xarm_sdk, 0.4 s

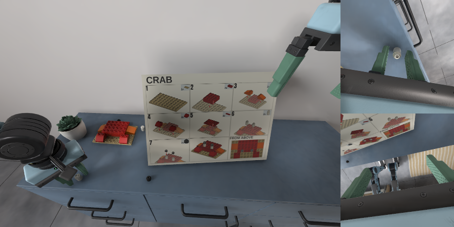R 458 -242 307, 0 0 -100, 0 -100 0, 110. L 387 303 20, 1 1 -100, -75 67 0, 33. Base. Camera 244 4 435, 73 4 -68, 5 -100 0
right.set_servo_cartesian([457.9, -241.8, 306.6, -180.0, 0.0, 0.0])
right.set_gripper_position(850)
left.set_servo_cartesian([386.8, 303.4, 20.0, -180.0, 0.4, -131.8])
left.set_gripper_position(256)
base.move(0.0, 0.0, 0.0)

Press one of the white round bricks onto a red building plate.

right.set_servo_cartesian([457.9, -241.9, 306.4, -180.0, 0.0, 0.0])
left.set_servo_cartesian([386.8, 303.4, 18.7, -179.9, 0.4, -131.8])
left.set_gripper_position(1)
base.move(-0.1, 0.0, 0.0)
